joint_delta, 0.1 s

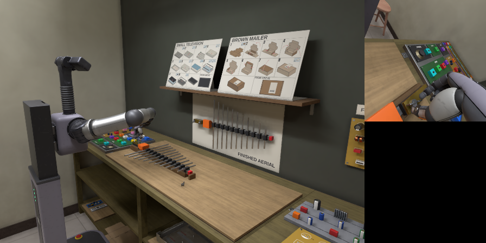R joints 115 47 66 100 -41 -65 -67, 442 -62 101, 0 -1 -100, -26 96 -1, 7, tips 13 26 105, 13 53 106, 6 36 61, -8 34 55. Torso joints 681. Base. Camera -315 -1461 572, 61 76 -22, 78 -62 0

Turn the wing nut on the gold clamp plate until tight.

R448453542429519387344499t500500500i500500500m500500501r500500500 B500500500
